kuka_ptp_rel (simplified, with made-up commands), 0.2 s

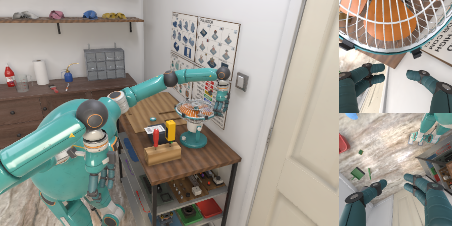R joints 142 103 -82 110 121 -115 -56, 361 -362 331, 1 0 -100, -17 99 -1, 36, tips 0 -27 145, 12 26 147, -12 26 146. L joints 119 76 -82 57 -80 98 78, 605 447 235, 9 2 -100, 34 94 5, 40, tips 0 29 129, 12 -28 131, -12 -28 130. Torso joints 414. Base. Camera 675 -779 821, -26 86 -44, 95 31 3

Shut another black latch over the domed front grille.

L: PTP_REL {A1 -0.39, A2 0.23, A3 -0.20, A4 -2.62, A5 -0.90, A6 -1.09, A7 4.56}
L: GRIP(40.1)
